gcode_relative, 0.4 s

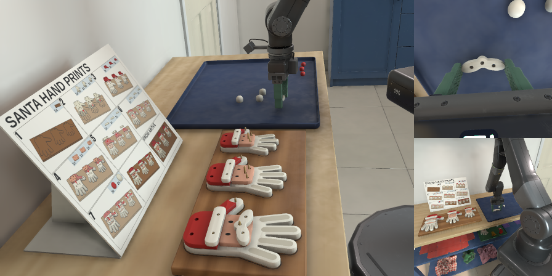R 447 -194 37, 0 0 -100, -53 -85 0, 67. Base. Camera 837 841 497, -14 -88 -46, -97 21 -10

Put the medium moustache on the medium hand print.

G91 G1 X46.1 Y79.1 Z13.1 A-0.1 B0.1 C1.9 S63.4
